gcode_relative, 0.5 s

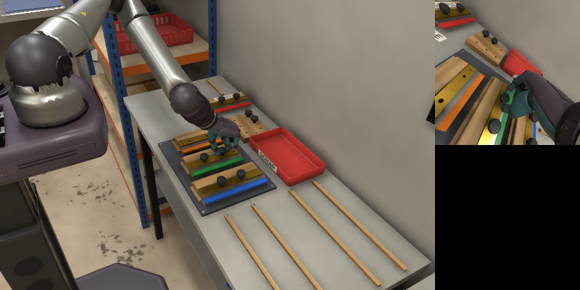R 466 -8 903, 0 0 -100, 100 0 0, 11, tips 14 28 124, 16 63 125, 6 45 69, -10 42 62, -22 41 55. Base. Camera 76 -731 1552, 36 71 -61, 89 -46 0

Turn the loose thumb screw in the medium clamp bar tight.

G91 G1 X0.0 Y0.0 Z0.0 A0.0 B0.0 C0.0 S14.0
M100 (thumb) -15.6 -6.5 2.0
M100 (index) 11.8 5.8 1.9
